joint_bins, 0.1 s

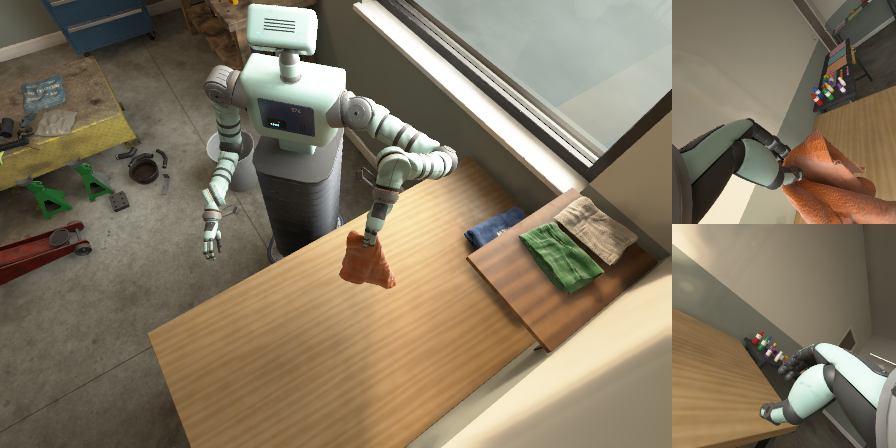R joints -1 8 -10 110 18 -37 21, 486 -163 173, 57 26 -78, 81 0 59, 42, tips 13 12 105, 18 67 105, 4 67 105. L joints 45 78 -6 114 98 -99 66, 479 350 512, 25 -1 -97, -97 3 -25, 5, tips 15 -26 105, 18 -51 108, 4 -37 97. Torso joints 378. Base. Camera 901 338 1342, -47 -9 -88, -23 97 3

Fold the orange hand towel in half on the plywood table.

128 128 128 128 128 128 128 135 128 128 128 128 128 128 128 128 128 130 124 128 126 127 127 125 7 128 128 128 128 128 128 128 128 128 128 130 125 131
